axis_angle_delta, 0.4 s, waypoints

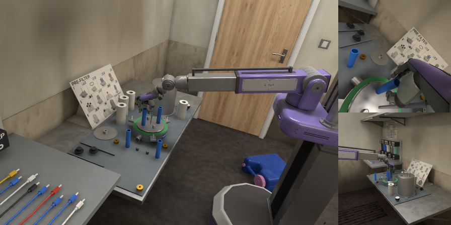R 847 85 867, 1 -4 -100, 100 1 1, 36, tips 15 22 122, 23 73 123, 7 73 123, -9 31 78, -18 32 70. Base. Camera 532 1252 1555, 13 -86 -49, -96 -22 14

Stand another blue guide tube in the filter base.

position: 0.2 1.1 3.0; gripper: 3.7; thumb: 0.0 -0.1 0.0; index: 0.0 0.1 0.0; middle: 0.1 0.1 0.0; ring: 0.0 0.0 0.0; little: 0.0 0.0 0.1
base: 0.0 0.0 0.0
